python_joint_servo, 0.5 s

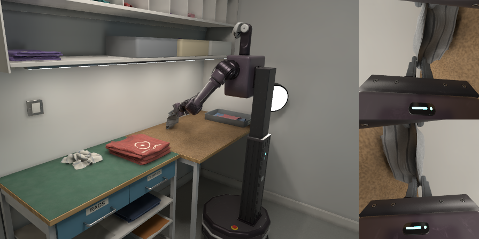R joints 74 23 -119 85 -5 -58 31, 632 -60 947, 85 0 -52, 52 0 85, 10. L joints 32 22 -69 83 28 -50 -43, 632 53 946, 85 0 -53, -53 0 -85, 11. Torso joints 863. Base. Camera -686 1734 1517, 57 -78 -28, -80 -60 3
right.servo_j([1.290, 0.403, -2.072, 1.492, -0.091, -1.013, 0.534])
right.gripper.move(0.010)
left.servo_j([0.553, 0.377, -1.208, 1.448, 0.496, -0.873, -0.748])
left.gripper.move(0.011)
torso.move(0.863)
base.move(0.000, 0.000, 0.000)

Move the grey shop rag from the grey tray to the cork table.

right.servo_j([1.236, 0.445, -2.041, 1.584, -0.193, -1.038, 0.589])
right.gripper.move(0.007)
left.servo_j([0.475, 0.421, -1.222, 1.548, 0.499, -0.948, -0.748])
left.gripper.move(0.007)
